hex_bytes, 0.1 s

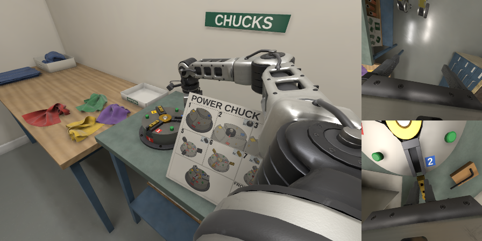R 52 401 593, 11 99 -1, 12 0 99, 14. L -366 51 -45, 0 100 0, -61 0 -80, 110. Base. Head -53 36. Camera 1358, 0 58 81, 100 0 0

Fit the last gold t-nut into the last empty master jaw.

81D80A7FC7FF7E57E5FFF800800800800800800000800800800800800
